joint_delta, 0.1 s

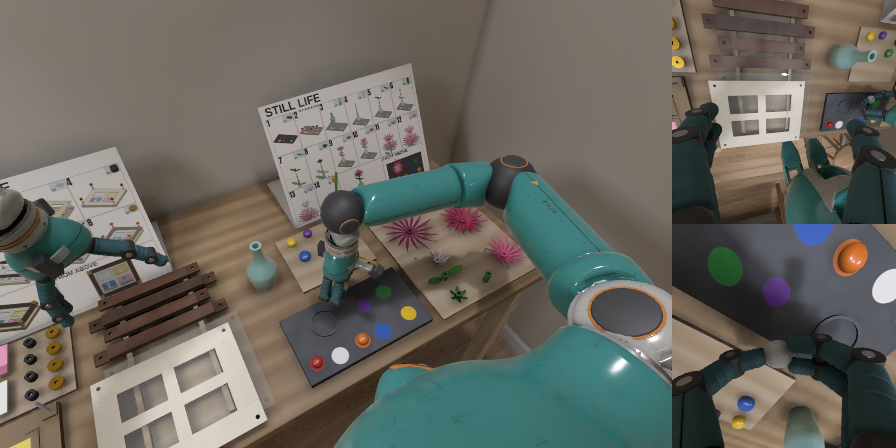R joints 87 48 -66 111 79 -91 -46, 432 -80 50, 1 1 -100, -60 80 0, 18, tips 0 -24 130, 12 11 131, -12 11 131. L joints 102 85 -61 100 -66 93 -47, 479 273 266, 2 -24 -97, 0 -97 24, 126, tips 0 75 145, 12 -74 147, -12 -74 147. Torso joints 435. Base. Camera 46 133 750, 59 -31 -75, -48 -88 -1

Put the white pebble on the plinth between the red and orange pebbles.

R502463488568491483559485t500506497i500494497m500494497 B500500500
